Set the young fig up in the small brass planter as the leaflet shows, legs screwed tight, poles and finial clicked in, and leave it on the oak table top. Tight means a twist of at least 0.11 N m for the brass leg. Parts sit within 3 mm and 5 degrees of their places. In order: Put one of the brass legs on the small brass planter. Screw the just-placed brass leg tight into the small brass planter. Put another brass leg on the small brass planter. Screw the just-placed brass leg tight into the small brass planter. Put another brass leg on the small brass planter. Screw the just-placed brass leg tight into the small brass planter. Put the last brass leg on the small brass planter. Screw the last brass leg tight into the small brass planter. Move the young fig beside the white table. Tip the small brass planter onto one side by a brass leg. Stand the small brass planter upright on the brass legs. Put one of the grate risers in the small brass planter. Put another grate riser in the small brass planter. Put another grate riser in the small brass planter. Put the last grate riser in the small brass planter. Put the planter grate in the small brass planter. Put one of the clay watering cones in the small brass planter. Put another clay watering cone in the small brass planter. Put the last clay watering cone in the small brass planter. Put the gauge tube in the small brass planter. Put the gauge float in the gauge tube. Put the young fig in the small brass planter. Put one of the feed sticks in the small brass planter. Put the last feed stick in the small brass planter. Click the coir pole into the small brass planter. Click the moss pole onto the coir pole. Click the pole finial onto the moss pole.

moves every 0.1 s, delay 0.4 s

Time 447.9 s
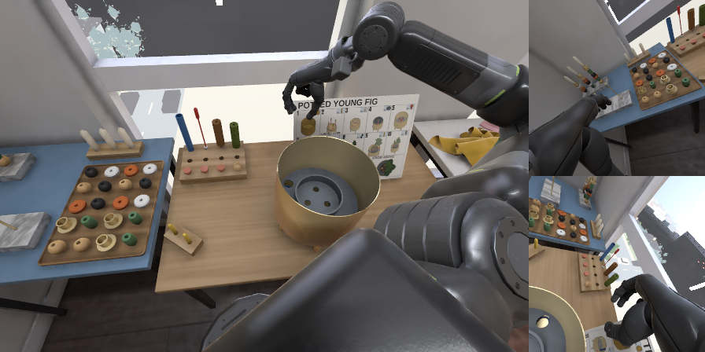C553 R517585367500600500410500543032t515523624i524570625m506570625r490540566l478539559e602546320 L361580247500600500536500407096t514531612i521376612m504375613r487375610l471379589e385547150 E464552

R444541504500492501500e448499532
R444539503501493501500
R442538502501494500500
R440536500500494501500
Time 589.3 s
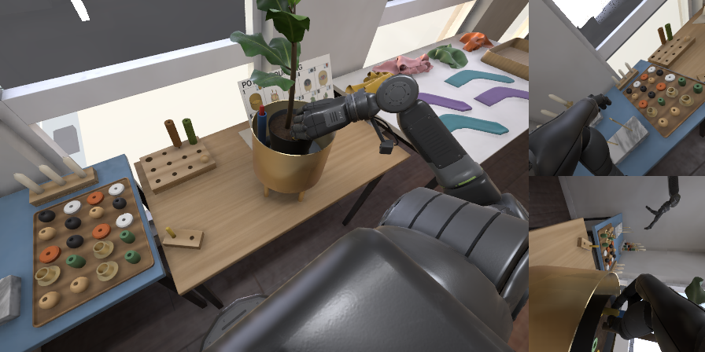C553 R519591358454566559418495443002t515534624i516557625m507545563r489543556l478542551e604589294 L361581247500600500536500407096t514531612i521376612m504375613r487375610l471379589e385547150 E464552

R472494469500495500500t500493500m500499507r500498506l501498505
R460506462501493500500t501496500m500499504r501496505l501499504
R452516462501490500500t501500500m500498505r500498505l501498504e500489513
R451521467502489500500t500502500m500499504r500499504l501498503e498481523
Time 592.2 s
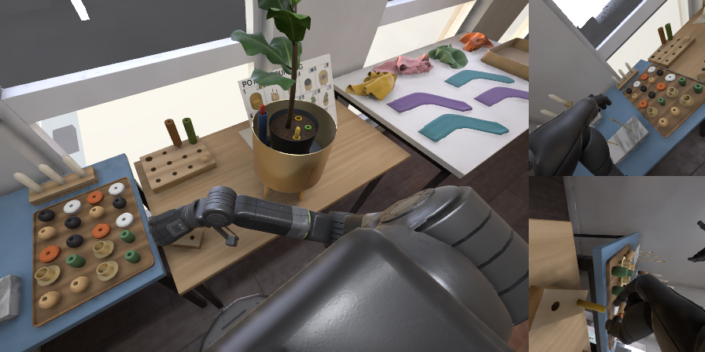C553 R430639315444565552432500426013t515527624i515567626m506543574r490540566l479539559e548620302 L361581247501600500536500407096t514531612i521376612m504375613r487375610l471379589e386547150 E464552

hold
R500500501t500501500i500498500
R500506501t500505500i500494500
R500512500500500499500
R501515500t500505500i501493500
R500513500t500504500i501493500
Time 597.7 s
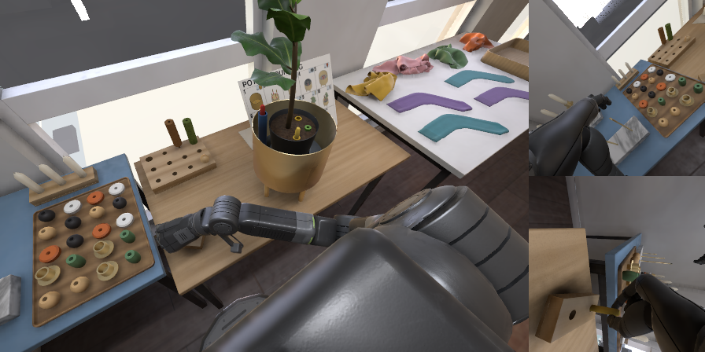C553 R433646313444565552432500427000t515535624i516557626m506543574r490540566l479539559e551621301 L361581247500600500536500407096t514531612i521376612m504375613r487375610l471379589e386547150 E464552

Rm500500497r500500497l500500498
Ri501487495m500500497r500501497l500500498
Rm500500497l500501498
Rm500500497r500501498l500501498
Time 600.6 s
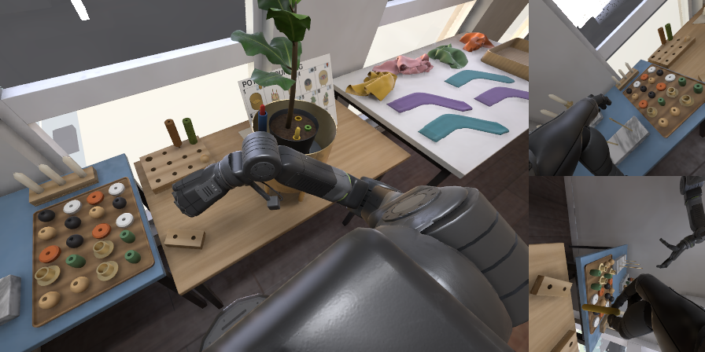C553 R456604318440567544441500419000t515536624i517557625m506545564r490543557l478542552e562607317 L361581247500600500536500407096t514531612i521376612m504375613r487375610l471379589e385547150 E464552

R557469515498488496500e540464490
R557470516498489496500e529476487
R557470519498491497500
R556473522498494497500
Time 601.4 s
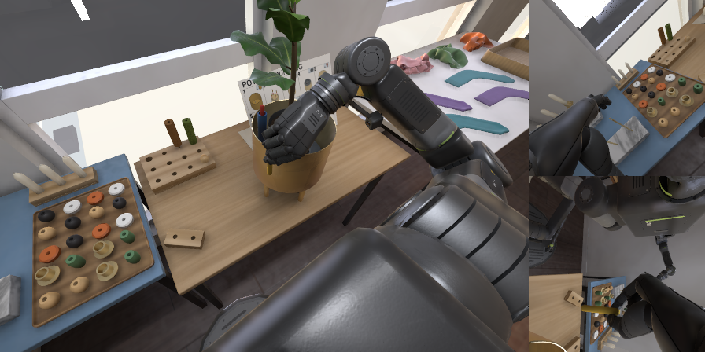C553 R506576329437575520469499405000t515536624i517556625m506545563r490543556l478542551e597579315 L361581247501600500536500407096t514531612i521376612m504375613r487375610l471379589e385547150 E464552

R521496560500516502500
R506504564501515501500
R495509565501513501500
R489512557501509500500
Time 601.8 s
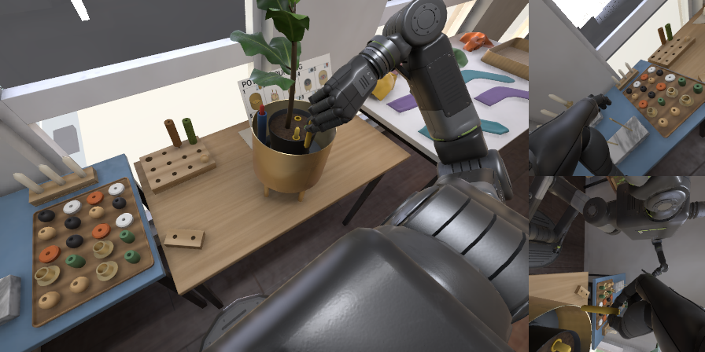C553 R525569346439575526460499408000t515536624i517556625m506545563r490543556l478542551e598579314 L361580247500600500536500407096t514531612i521376612m504375613r487375610l471379589e385547150 E464552

R488513546501506500500
R492513529e497485509
R496512515
R498507505
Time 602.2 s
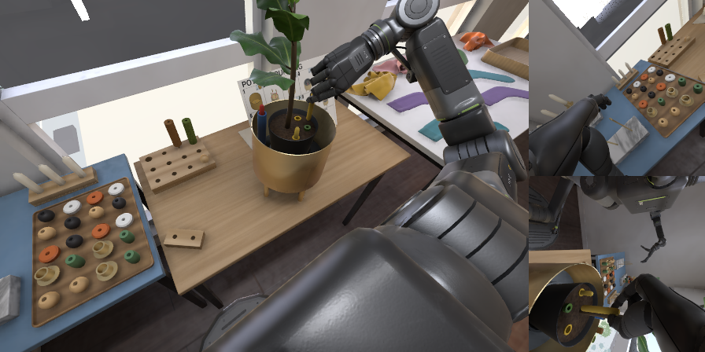C553 R525572370443574536445498416000t515536624i517556625m506545563r490543556l478542551e598569319 L361580247500600500536500407096t514531612i521376612m504375613r487375610l471379589e385547150 E464552

Rt502509497i500492497
Rt502505499i499496499
Rm500500501
Rr500500501l501499501
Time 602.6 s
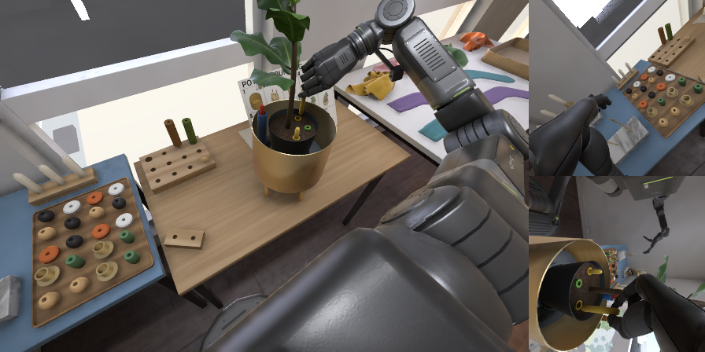C553 R523576378444574538443499418000t515536624i517556625m506545563r490543556l478542551e597566322 L361580247500600500536500407096t514531612i521376612m504375613r487375610l471379589e385547150 E464552

Ri501493498m500500502
hold
Rt499504499i501494498r500500501l500500501
R499500500m500499501r500499501
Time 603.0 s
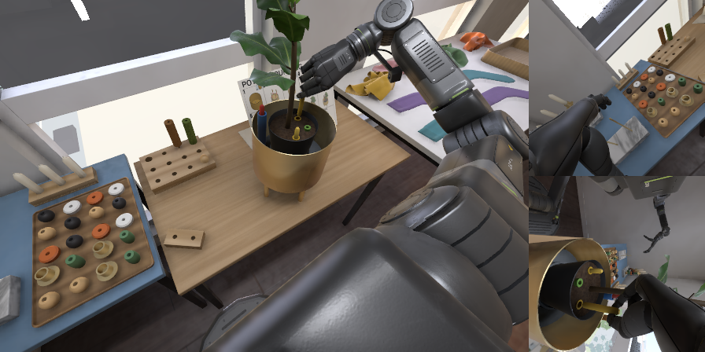C553 R522576378444573538443499418000t517537624i516557626m507545564r490543557l478542552e597566322 L361580247500600500536500407096t514531612i521376612m504375613r487375610l471379589e385547150 E464552

Ri500496499m500499502r500499502
Rl501499501
hold
Rt499502499i500497499m500500501l501500501
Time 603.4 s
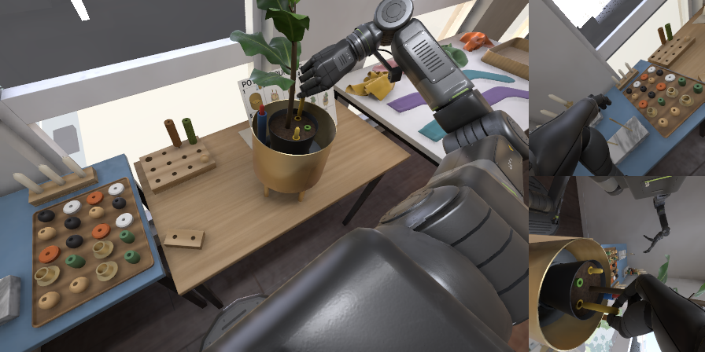C553 R522576378444573538443499418000t516536624i516556625m507545565r490542558l478541553e597566322 L361580247500600500536500407096t514531612i521376612m504375613r487375610l471379589e385547150 E464552

Rt499498501i500503501m500500507r500499506l500499506
hold
hold
Rm500500502r500500502
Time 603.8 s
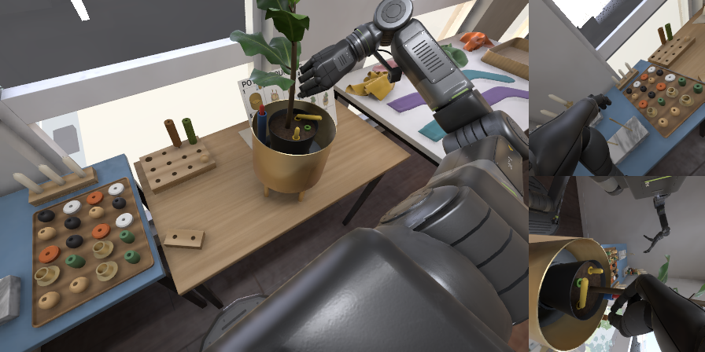C553 R522576378444573538443499418000t516540623i517553625m507544567r490541560l479540554e597566322 L361580247500600500536500407096t514531612i521376612m504375613r487375610l471379589e385547150 E464552

hold
R501501499500502500500t500495500i499505500
R503502495500506499500t500492500i499508500
R505506490501510499500
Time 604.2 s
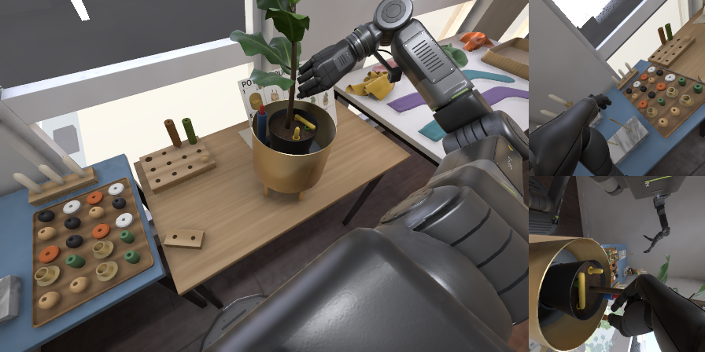C553 R522576378444573538443499418000t515537624i516556626m507544574r490540566l479539560e597566322 L361580247500600500536500407096t514531612i521376612m504375613r487375610l471379589e385547150 E464552

R507511484501515499500
R508517480501519499500t500499500
R507520480501520499500
R505520484501517499500
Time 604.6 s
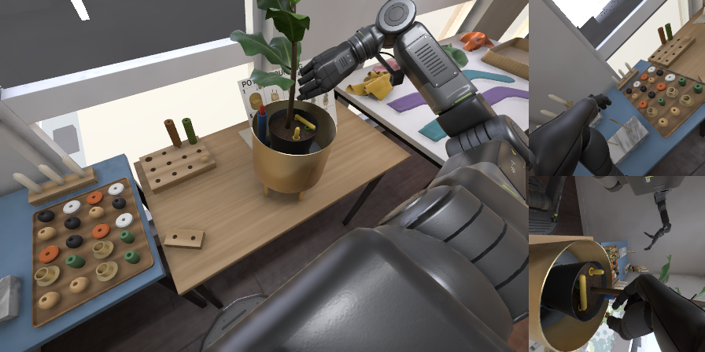C553 R524578376448574543437500423007t515531624i516563626m507544574r490540566l479539560e599569318 L361581247500600500536500407096t514531612i521376612m504375613r487375610l471379589e385547150 E464552

R502517492501510499500
R500513498500504499500
hold
R499502501
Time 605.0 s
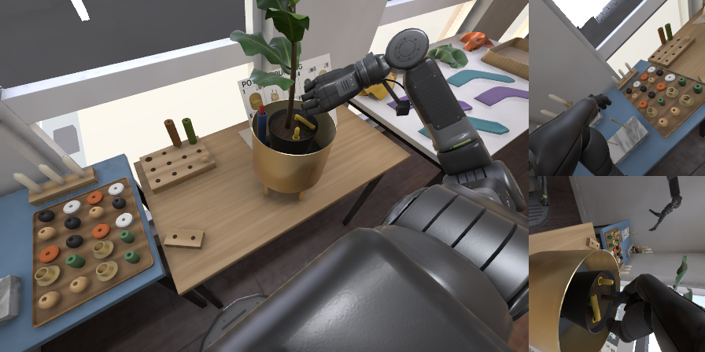C553 R527585369462573556419502442009t515530624i516564626m507544574r490540566l479539560e601586305 L361580247500600500536500407096t514531612i521376612m504375613r487375610l471379589e385547150 E464552

hold
hold
hold
R499502501
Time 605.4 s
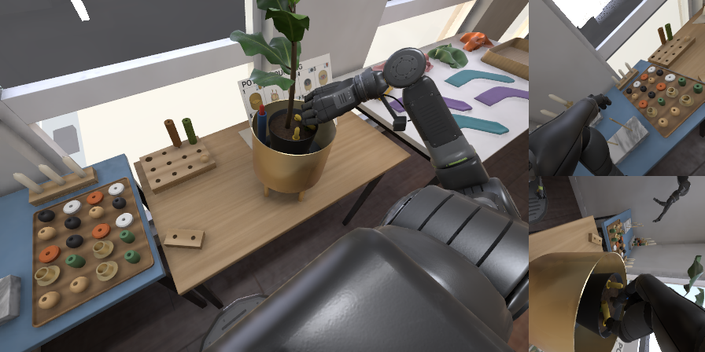C553 R528589368464573558417503445009t515530624i516564626m507544574r490540566l479539560e601588302 L361580247500600500536500407096t514531612i521376612m504375613r487375610l471379589e385547150 E464552

R499504501
R500505501
R500505501
R499505501
R499505501
R499505500
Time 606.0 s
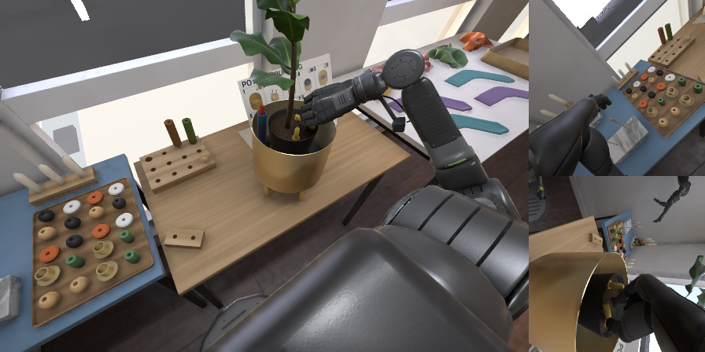C553 R528590368464573558417503445009t515530624i516564626m507544574r490540566l479539560e600589302 L361580247500600500536500407096t514531612i521376612m504375613r487375610l471379589e385547150 E464552

R499504500
hold
hold
Rt500503500i500497500
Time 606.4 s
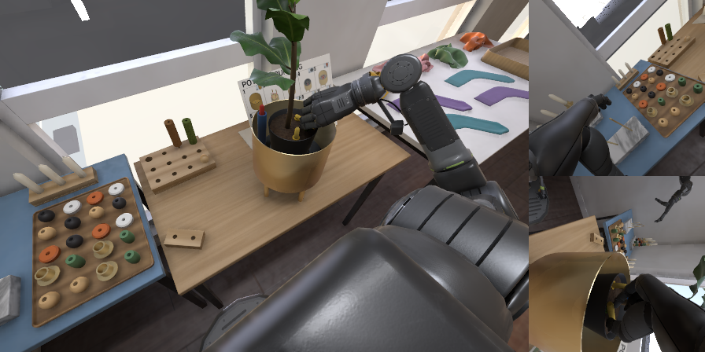C553 R528592368464574558417503445009t515530624i516564626m507544574r490540566l479539560e600590301 L361580247500600500536500407096t514531612i521376612m504375613r487375610l471379589e385547150 E464552

Rt500506500i500494500
Ri500494500
Rt500505500i501494500
Rt500501500i500497500
Rt501504499i501494498m500500499r500500499l500500499
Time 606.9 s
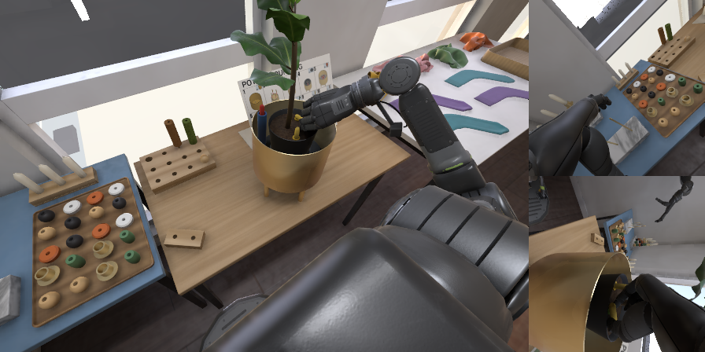C553 R528593368464574558417503445006t515531624i516562626m507544574r490540566l479539560e600590301 L361580247500600500536500407096t514531612i521376612m504375613r487375610l471379589e385547150 E464552

Rm500500497r500500497l500500498
Rt500506498i501493498l501500497
Rm500500497r500500497
Rl500501498
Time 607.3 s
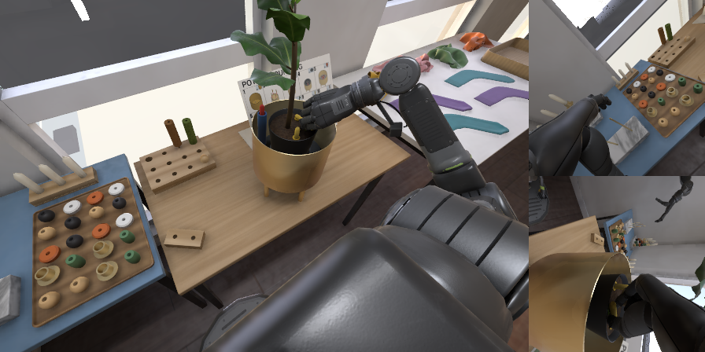C553 R528593368464573558417503445002t515535625i516559627m507544574r490540566l479539560e600590301 L361580247500600500536500407096t514531612i521376612m504375613r487375610l471379589e385547150 E464552

Rm500500498
hold
hold
hold
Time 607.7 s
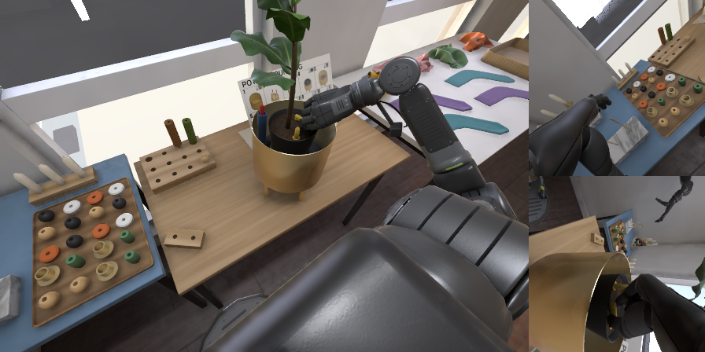C553 R528593368464573558417503445001t515535624i516558626m507544571r490540563l479539557e600590301 L361580247500600500536500407096t514531612i521376612m504375613r487375610l471379589e385547150 E464552

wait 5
R500498501
R500496501
R500495502
R499495501
hold
hold
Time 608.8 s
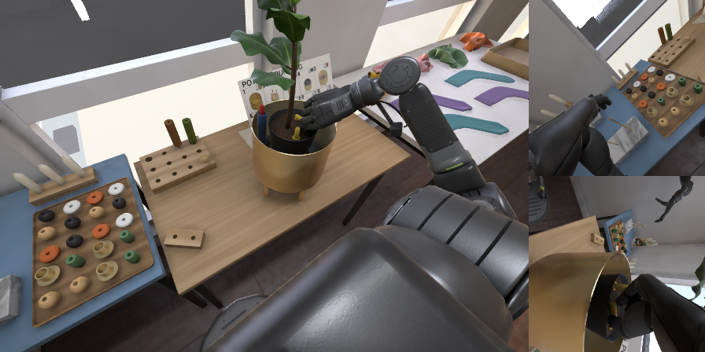C553 R528593368464574558417503445001t515535624i516558626m507544569r490540562l478540556e600590301 L361580247500600500536500407096t514531612i521376612m504375613r487375610l471379589e385547150 E464552

hold
R500499502498500501500
R500498502496500502500
R500497502495501502500
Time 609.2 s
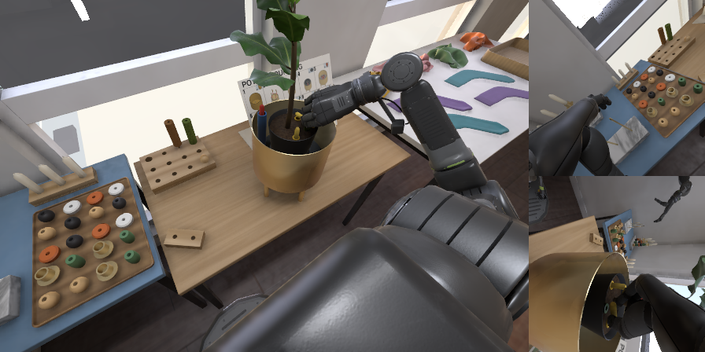C553 R528591368464573558417503445001t515535624i516558626m507544569r490540562l478540556e600589301 L361580247500600500536500407096t514531612i521376612m504375613r487375610l471379589e385547150 E464552

R500497502494501503500t501505499
R501496503491501504500e502493505
R501495503488502504500
R501494505484503505500
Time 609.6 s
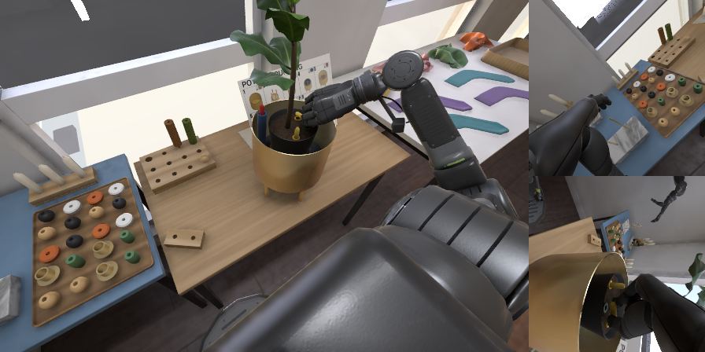C553 R528590368463575555416499445001t515535624i516558626m507544569r490540562l478540556e600589302 L361580247500600500536500407096t514531612i521376612m504375613r487375610l471379589e385547150 E464552

R500493506482504505500
R500492506480505505500
R500492506479506504500
R500492506479507503500
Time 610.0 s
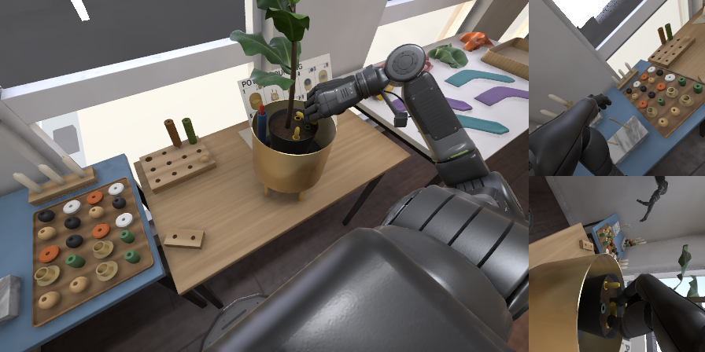C553 R528589369460581542415484449001t515534625i516557626m507544569r490540562l478540556e601585305 L361580247500600500536500407096t514531612i521376612m504375613r487375610l471379589e385547150 E464552

R499492506479508502500
R498493507479509501500
R497494507479510500500
R496494507480510499500
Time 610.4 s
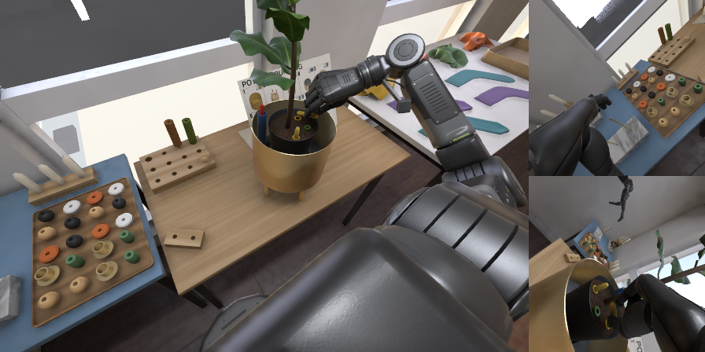C553 R528586370457588521413466464001t515534625i516557626m507544569r490540562l478540556e600580310 L361580247500600500536500407096t514531612i521376612m504375613r487375610l471379589e385547150 E464552

R496494507481511498500e503480507
R496495507482512497500
R495496506482513496500
R494496506482513496500
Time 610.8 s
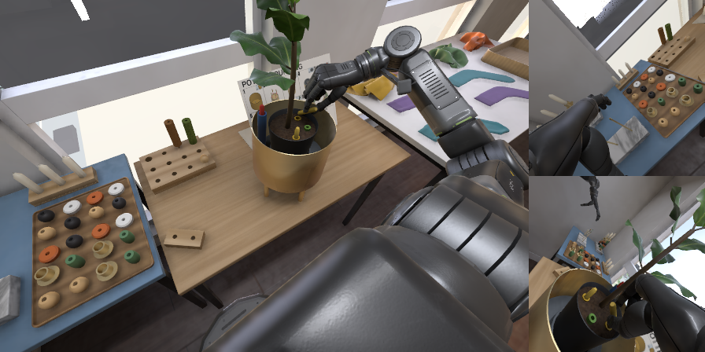C553 R527583372458591499410458488001t515534625i516557626m507544569r490540562l478540556e601573314 L361580247500600500536500407096t514531612i521376612m504375613r487375610l471379589e385547150 E464552

R494497507482513495500
R494498508483513495500
R494497508483513495500e499475508
R495498508483512495500e496486508
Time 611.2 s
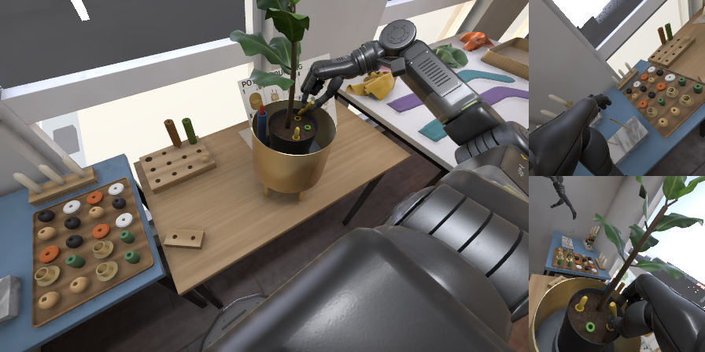C553 R526582374461590482408463515001t515534625i516557626m507544569r490540562l478540556e602565317 L361580247500600500536500407096t514531612i521376612m504375613r487375610l471379589e385547150 E464552

R496499508484512495500e493498509
R496500508486510495500e491507509
R496500508488508496500e490509509
R497500506490506497500
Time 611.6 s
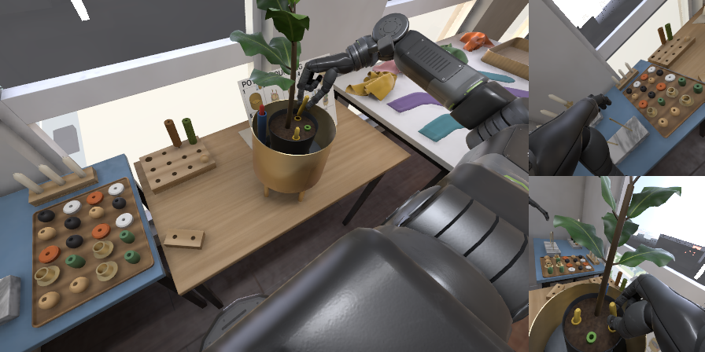C553 R524581376463587468410475537001t515534625i516557626m507544569r490540562l478540556e602558319 L361580247500600500536500407096t514531612i521376612m504375613r487375610l471379589e385547150 E464552

R498500504493504497500
R499500503495503498500
R499500502496502499500
hold
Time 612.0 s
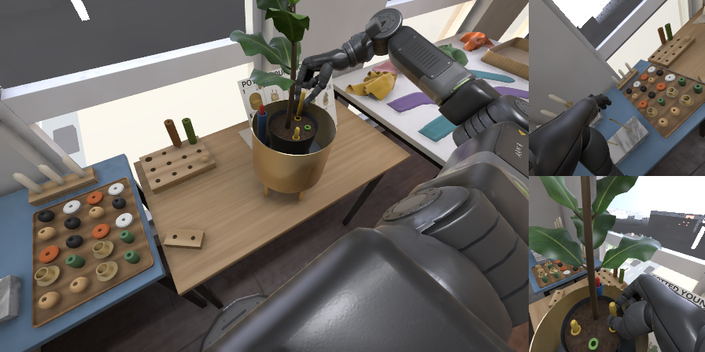C553 R523581379463581455416491553001t515534625i516557626m507544569r490540562l478540556e598560323 L361581247500600500536500407096t514531612i521376612m504375613r487375610l471379589e385547150 E464552

hold
hold
R499500500499500500500
hold
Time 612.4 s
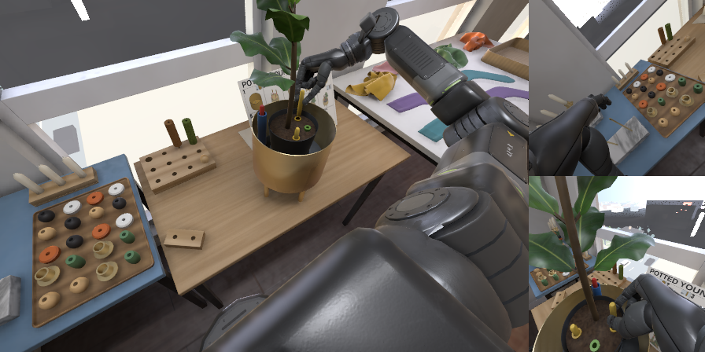C553 R522581379463579451417496556001t515534625i516557626m507544569r490540562l478540556e596561324 L361581247500600500536500407096t514531612i521376612m504375613r487375610l471379589e385547150 E464552

R499501500498500501500
R500502500
R500504500
R500504500
R499504500
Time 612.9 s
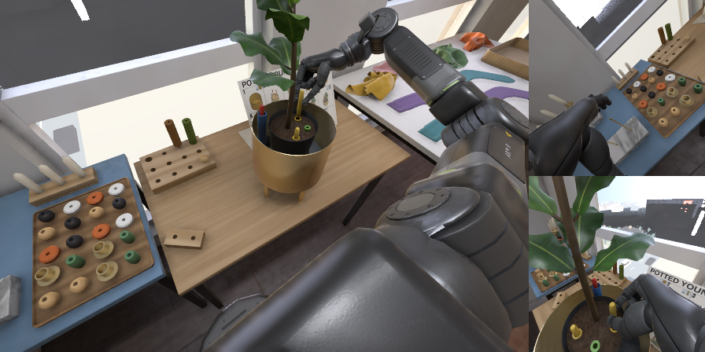C553 R522581379462578450417496556001t515534625i516557626m507544569r490540562l478540556e596562325 L361581247500600500536500407096t514531612i521376612m504375613r487375610l471379589e385547150 E464552

R499505500
R499505500
R499505501
R499505501
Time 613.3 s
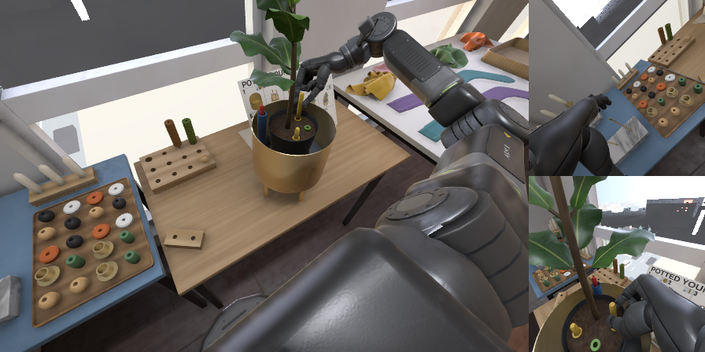C553 R522583379462578450417496556001t515534625i516557626m507544569r490540562l478540556e596562324 L361581247500600500536500407096t514531612i521376612m504375613r487375610l471379589e385547150 E464552

R500505500
R500505500
R500505500
R499505500
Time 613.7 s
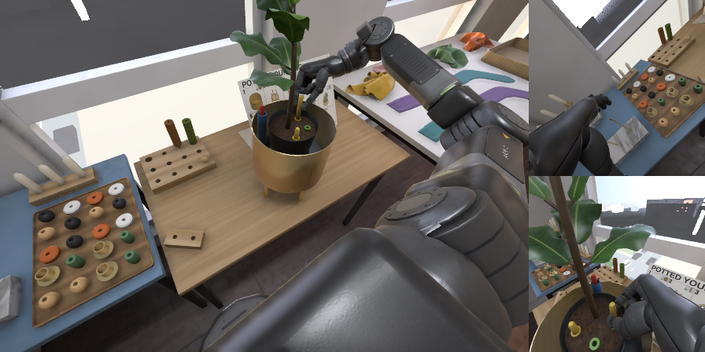C553 R522585379462578450417496556001t515534625i516557626m507544569r490540562l478540556e596563324 L361581247500600500536500407096t514531612i521376612m504375613r487375610l471379589e385547150 E464552

R499505500
R499505500
R500505500
R500505501
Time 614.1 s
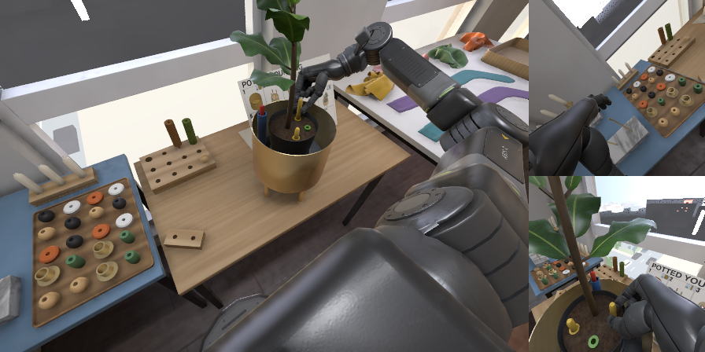C553 R522588379462578450417496556001t515534625i516557626m507544569r490540562l478540556e596564324 L361581247500600500536500407096t514531612i521376612m504375613r487375610l471379589e385547150 E464552

R499505501
R499505500
R499505500
R500505500
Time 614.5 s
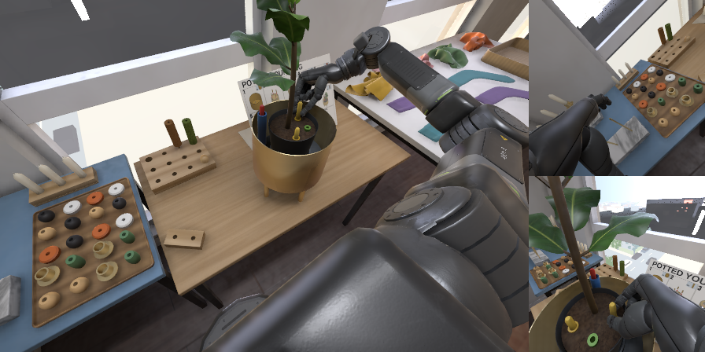C553 R522590379462578450417496556001t515534625i516557626m507544569r490540562l478540556e596564324 L361581247500600500536500407096t514531612i521376612m504375613r487375610l471379589e385547150 E464552

R500505500
R499504500
Rt502506499i501495499
hold
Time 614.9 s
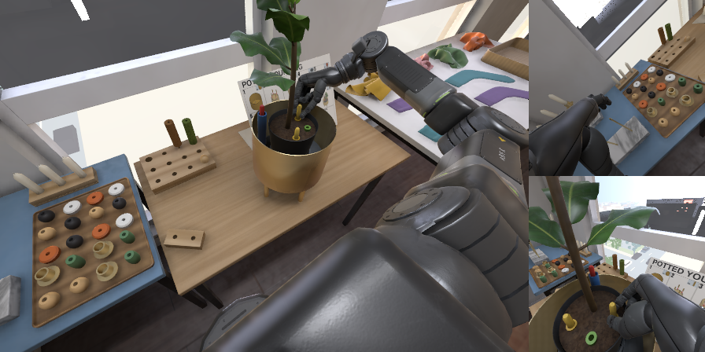C553 R522592379462578450417496556001t515534625i516557626m507544569r490540562l478540556e596565323 L361581247500600500536500407096t514531612i521376612m504375613r487375610l471379589e385547150 E464552

R500499500
hold
Rt500504499i500496499
Rt500501500i500498500
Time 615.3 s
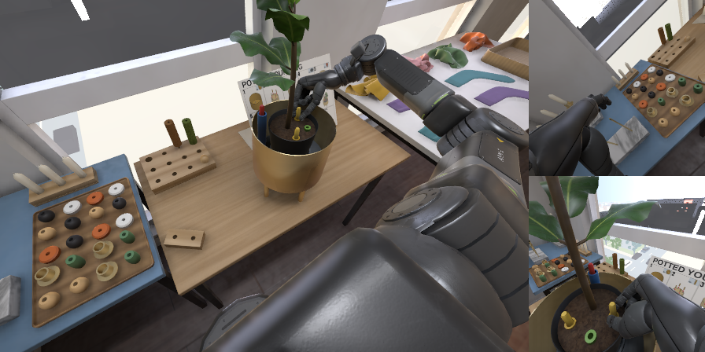C553 R522594379462578450417496556001t516535625i516558626m507544569r490540562l478540556e596566323 L361581247500600500536500407096t514531612i521376612m504375613r487375610l471379589e385547150 E464552

R499498500t500499500i500501500
Rt500499500
R500497500t500498500i500502500
R500491500t501498500i500503500
R500482500t500495499i499506499m500500501r500500501l500500501
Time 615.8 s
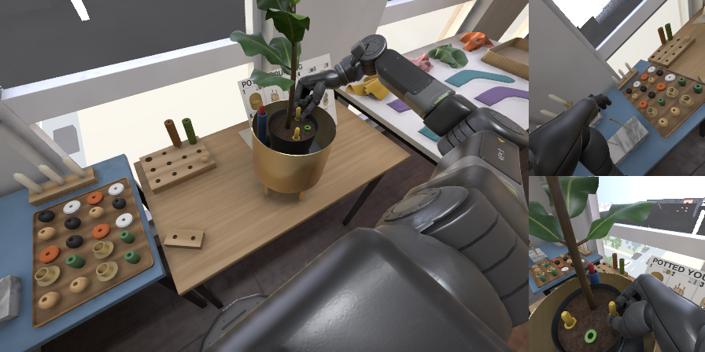C553 R522594379462578450417496556002t516534625i516558627m507544569r490540562l478540556e596565323 L361581247500600500536500407096t514531612i521376612m504375613r487375610l471379589e385547150 E464552

R501475500500499499500i499506499m500500502r500500502l500500502
R504473497502497499500l500499503
R517478488506490496500i500501500m500500502r500500502
R531485479511482493500t499500500m499500502r500500502e518464488
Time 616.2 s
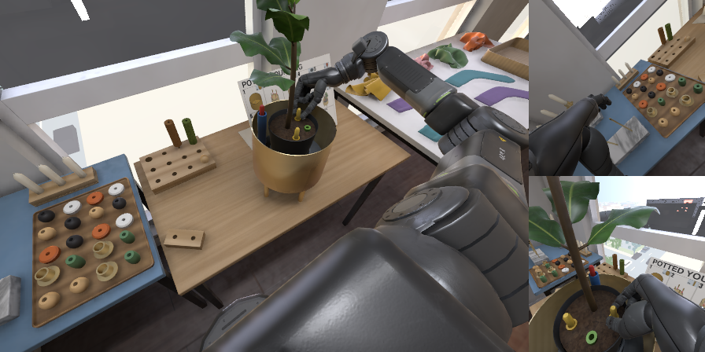C553 R522590379462578450417496556007t516531625i516562626m507544570r490540562l478540556e596564323 L361581247500600500536500407096t514531612i521376612m504375613r487375610l471379589e385547150 E464552

R536493474514478493500l501500501e523438482
R536497472515477494500t500501500m500500502e519421476
R532499469516476495500
R525498461520474498500m500500501
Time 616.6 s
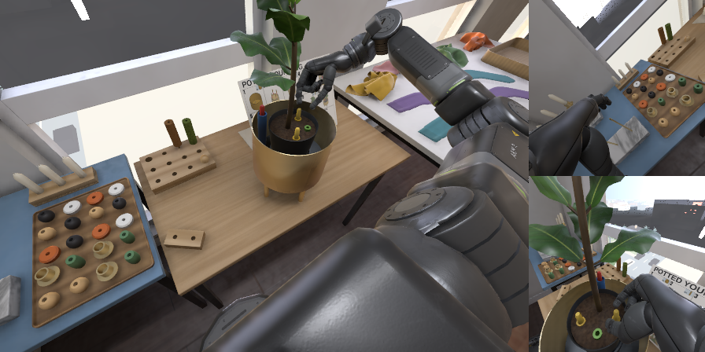C553 R530581375473584452410497544011t515528624i515565626m506544572r490540565l478539559e599556322 L361581247500600500536500407096t514531612i521376612m504375613r487375610l471379589e385547150 E464552

R512498452523471501500
R493497446523470505500
R474497446521472509500e511485467
R461497450518476511500e508495477
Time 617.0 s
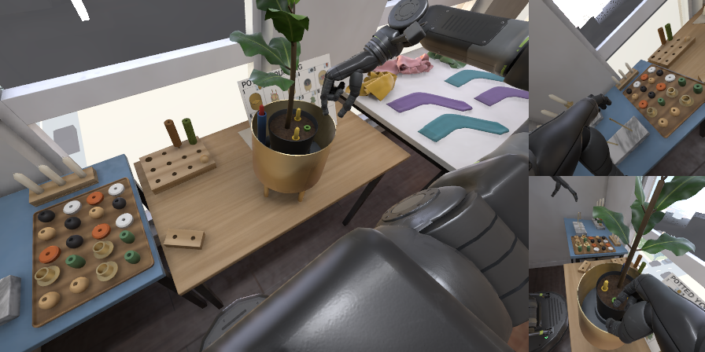C553 R543581364492594466401497514010t515529624i515565626m506544574r490540566l479539559e604532314 L361581247500600500536500407096t514531612i521376612m504375613r487375610l471379589e385547150 E464552

R453501455515481511500e506503488
R448509464514486510500e503511503
R445517472513490508500e498515518
R445527483512495505500e491519533
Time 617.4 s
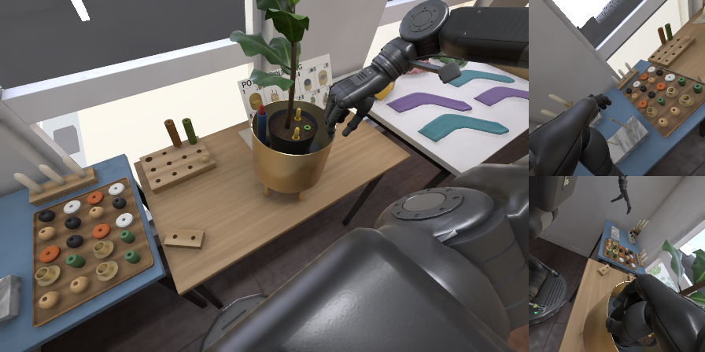C553 R536580341490599498406490468010t515529624i515565626m506544574r490540566l479539559e610518296 L361580247500600500536500407096t514531612i521376612m504375613r487375610l471379589e385547150 E464552

R448534493511499503500e485526543
R455535502509503501500
R461533507507505500500
R463531512508507500500
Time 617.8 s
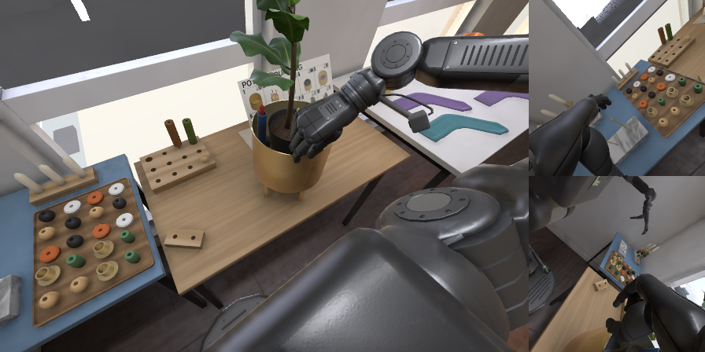C553 R514587329479597514413489452010t515529624i515565626m506544574r490540566l479539559e609524303 L361581247500600500536500407096t514531612i521376612m504375613r487375610l471379589e385547150 E464552

R460529519511508502500e474594526
R456525526515509504500e467589519
R452517532519508508500e463574512
R451509537523507512500
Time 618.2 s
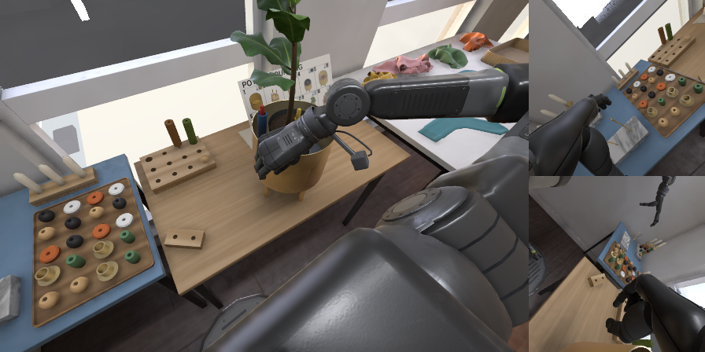C553 R500600330481595525411494454010t515529624i515565626m506544574r490540566l479539559e605537316 L361581247500600500536500407096t514531612i521376612m504375613r487375610l471379589e385547150 E464552

R454499540525506516500
R460492538524504517500
R472490530519503514500
R483492520513502510500
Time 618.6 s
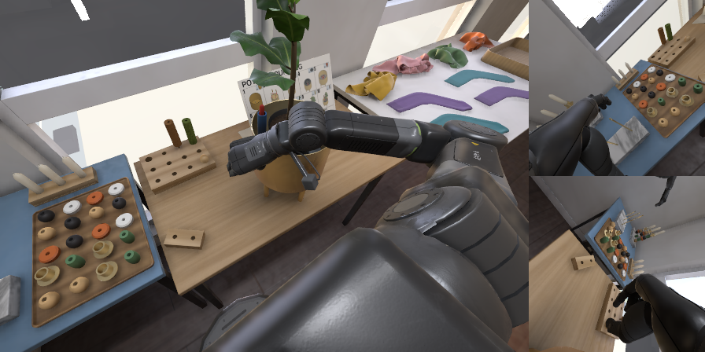C553 R482609341478585547407496462010t515529624i515565626m506544574r490540566l479539559e592572324 L361581247500600500536500407096t514531612i521376612m504375613r487375610l471379589e385547150 E464552

R492496511507502506500
R498499505
hold
hold
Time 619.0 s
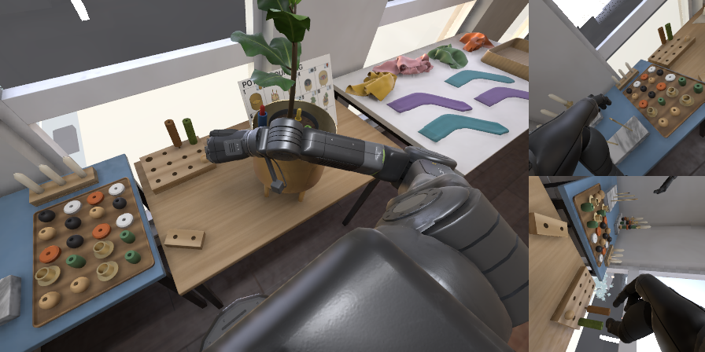C553 R466605356465560572407488464010t515529624i515565626m506544574r490540566l479539559e581590323 L361581247500600500536500407096t514531612i521376612m504375613r487375610l471379589e385547150 E464552

hold
hold
hold
Rt500495501i500507501m500500505
Rt499482502i501519502m499503522
